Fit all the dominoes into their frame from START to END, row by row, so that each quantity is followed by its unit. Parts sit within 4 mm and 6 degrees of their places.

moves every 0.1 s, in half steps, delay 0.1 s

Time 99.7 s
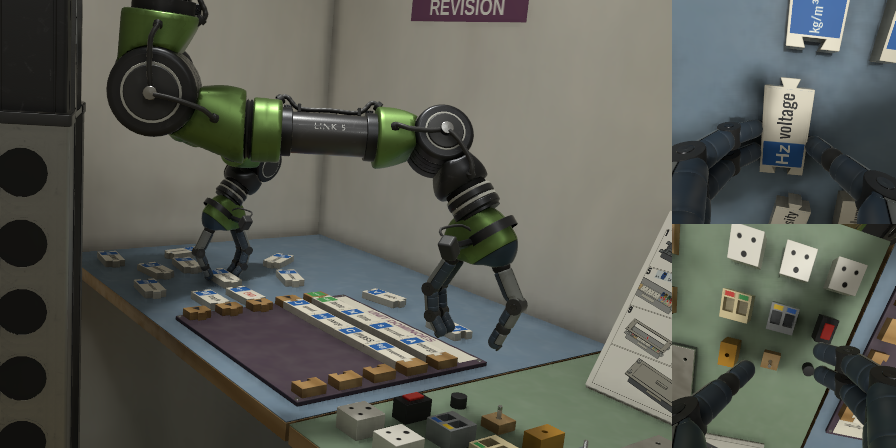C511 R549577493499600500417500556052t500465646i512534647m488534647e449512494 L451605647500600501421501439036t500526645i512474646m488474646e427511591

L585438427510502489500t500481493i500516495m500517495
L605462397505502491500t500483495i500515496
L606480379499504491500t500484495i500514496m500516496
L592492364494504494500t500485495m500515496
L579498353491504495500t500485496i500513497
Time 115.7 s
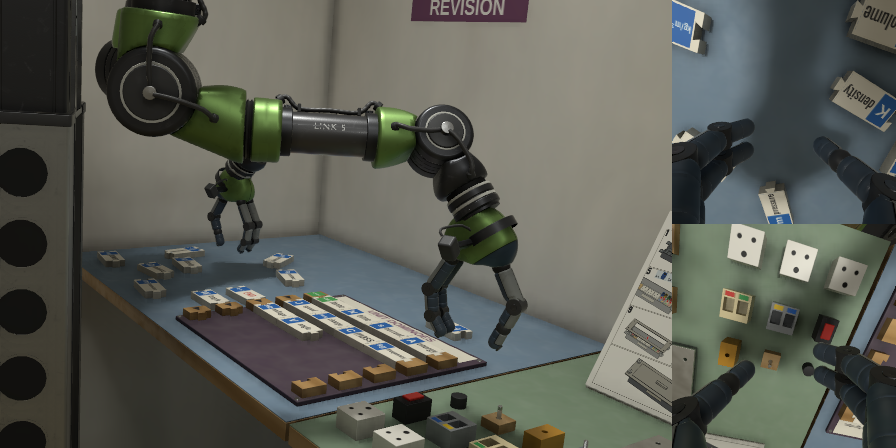C511 R549577493499600500417500556052t500465646i512534647m488534647e449512494 L451595663501600499416502554052t500535645i512466646m488466647e421510585

L330500557501408504500
L326500543501412504500
L323500529501414504500
L321500514501418504500
L325504500499422504500
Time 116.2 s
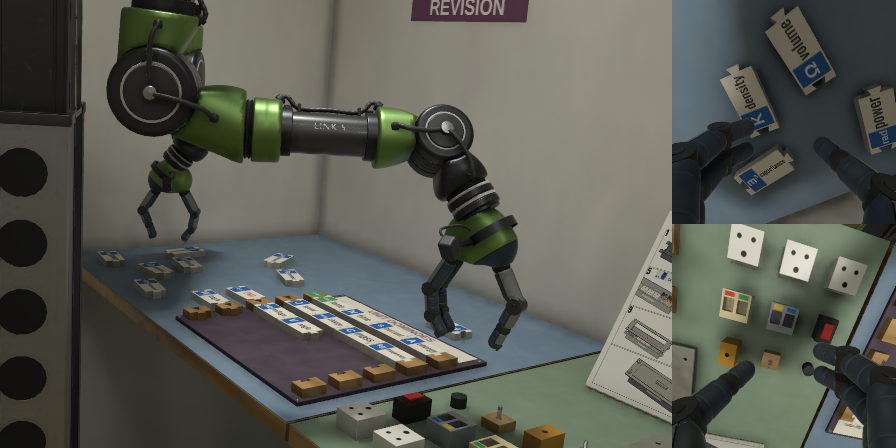C511 R549577493499600500417500556052t500465646i512534647m488534647e449512494 L415595674501600500400501491052t500535645i512466646m488466647e433512592

L350516489499434502500
L380526487499450502500
L424522488499470504500
hold
hold
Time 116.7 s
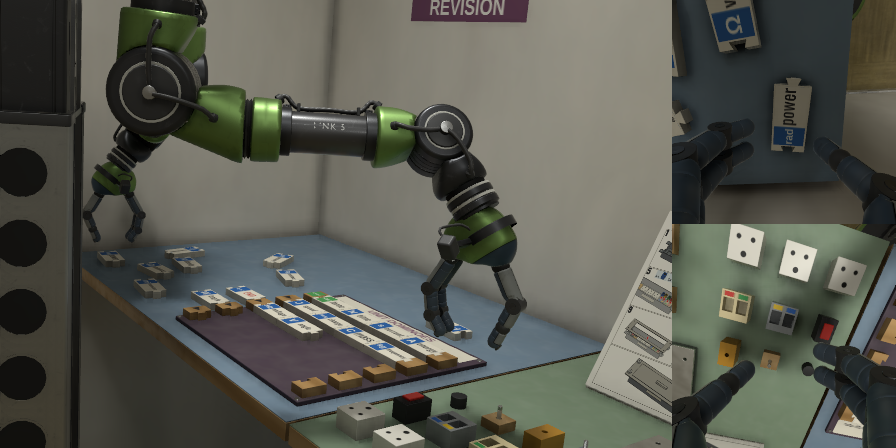C511 R549577493500600500417500556052t500465646i512534647m488534647e449512494 L389598672501600500411501454052t500535645i512466646m488466647e433512605

L496500499501498503500
hold
hold
hold
L501522498t500498500i500501500m500502500
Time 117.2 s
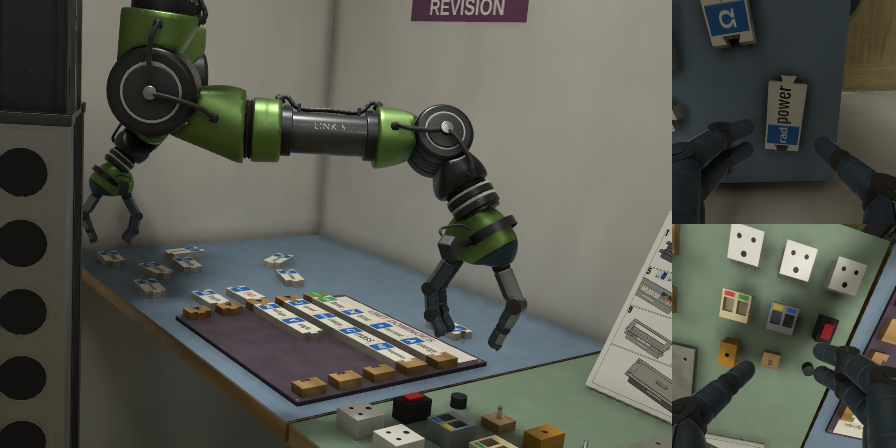C511 R549577493499600500417500556052t500465646i512534647m488534647e449512494 L388599672500600500412500452052t500535645i512466646m488466647e432512606

L499544497t500493499i500505499m500506499
L499554497t500499500i500501500m500502500
L498550499t500491498i500507499m500507499
L500532500t500498500i500502500m500503500
L500516500t500496500i500504500m500505500
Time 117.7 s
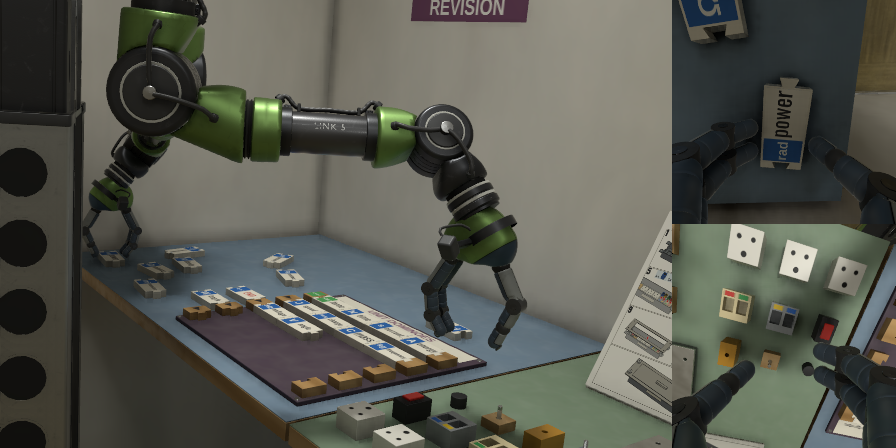C511 R549577493499600500417500556052t500465646i512534647m488534647e449512494 L388607672500600500412500452041t500529644i512470646m488471646e431512609

Lt500501502i500504501m500504501
Lt500502501
Lt500496499i500502500m500503499
Lt500485495i500508497m500509497
Lt500477491i500514495m500514495
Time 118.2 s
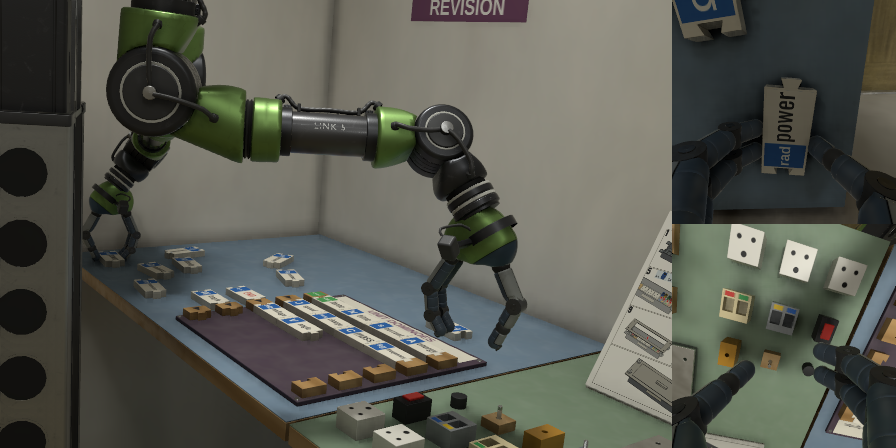C511 R549577493499600500417500556052t500465646i512534647m488534647e449512494 L388608672500600500412500452037t500528645i512474647m488474647e431512610

L500494500t500481494i500513496
L509466499t500483495
L525436500t500484496m500515496
L568428499500498500500
L614438499t500485496
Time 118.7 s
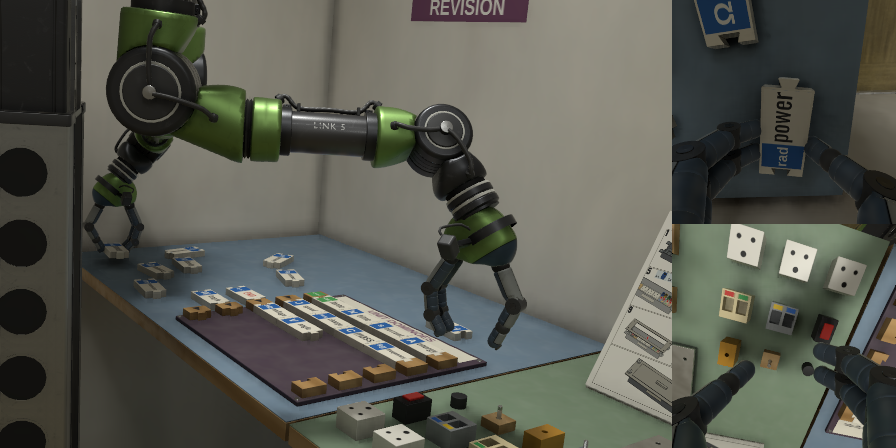C511 R549577493500600500417500556052t500465646i512534647m488534647e449512494 L391602673499600500412500452035t500525644i512474646m488474646e432512607

L648460491501498498500i500512497m500513497
L664478481501498498500t500486496
L665490469503496497500i500511497m500512497
L665498459505496497500t500487497
L661500445508496494500
